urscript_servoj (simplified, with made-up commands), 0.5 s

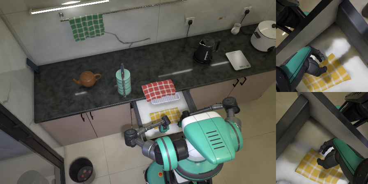R joints 75 36 -114 107 56 -62 -95, 386 -109 747, 67 -1 -74, -74 0 -67, 22, tips 15 28 124, 24 65 125, 6 65 125, -10 41 66, -21 39 59. L joints 57 36 -94 106 47 -74 -103, 389 86 748, 68 0 -73, 73 0 68, 22, tips 15 -29 125, 23 -65 126, 6 -65 125, -10 -40 66, -22 -39 59. Torso joints 297. Base. Camera -283 444 2518, 50 -13 -85, -25 -97 -1
right: servoj([1.3055, 0.6305, -1.9878, 1.8725, 0.9740, -1.0880, -1.6644])
right: rq_move(195)
right: set_thumb([0.015, 0.028, 0.124])
right: set_index([0.024, 0.065, 0.125])
right: set_middle([0.006, 0.065, 0.125])
right: set_ring([-0.010, 0.041, 0.066])
right: set_little([-0.021, 0.039, 0.059])
left: servoj([0.9932, 0.6253, -1.6328, 1.8433, 0.8196, -1.2866, -1.7927])
left: rq_move(197)
left: set_thumb([0.015, -0.029, 0.125])
left: set_index([0.023, -0.065, 0.126])
left: set_middle([0.006, -0.065, 0.125])
left: set_ring([-0.010, -0.040, 0.066])
left: set_little([-0.022, -0.039, 0.059])
set_torso([0.297])
set_base([0.000, 0.000, 0.0000])

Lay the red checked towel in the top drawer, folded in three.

right: servoj([1.3175, 0.6373, -1.9841, 1.8905, 0.9744, -1.1045, -1.6593])
right: rq_move(196)
right: set_middle([0.006, 0.065, 0.126])
right: set_ring([-0.010, 0.041, 0.065])
left: servoj([1.0018, 0.6320, -1.6270, 1.8603, 0.8284, -1.3004, -1.7903])
left: rq_move(198)
left: set_middle([0.006, -0.066, 0.126])
left: set_little([-0.021, -0.039, 0.059])
set_base([0.000, 0.000, -0.0002])
